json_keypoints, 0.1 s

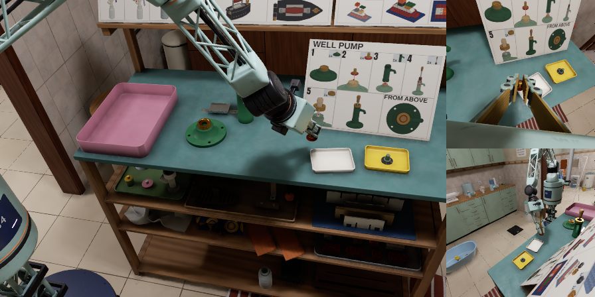R 931 487 125, 32 56 -76, 88 -48 1, 11. Base. Camera 981 -469 935, -25 69 -67, 96 25 -11
{"arm": {"points": [893.4, 419.6, 216.4, 917.8, 494.4, 124.6, 945.1, 479.5, 125.0]}, "base": [0.0, 0.0, 0.000]}

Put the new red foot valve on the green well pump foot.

{"arm": {"points": [826.4, 431.6, 215.5, 848.5, 505.4, 123.0, 867.0, 497.1, 123.0]}, "base": [-0.2, 0.0, 0.000]}
